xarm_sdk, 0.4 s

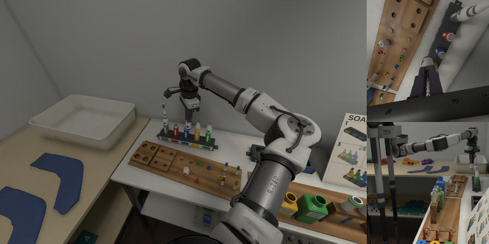R 776 94 995, 0 0 -100, 86 50 0, 7. Base. Camera 253 16 1426, 75 15 -65, 19 -98 0
arm.set_servo_cartesian([775.5, 94.3, 995.0, 179.9, 0.3, 120.2])
arm.set_gripper_position(57)
base.move(0.0, 0.0, 0.0)

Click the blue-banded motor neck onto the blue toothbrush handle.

arm.set_servo_cartesian([813.9, 107.8, 981.9, 179.6, 0.4, 121.3])
arm.set_gripper_position(2)
base.move(-0.2, 0.0, 0.0)
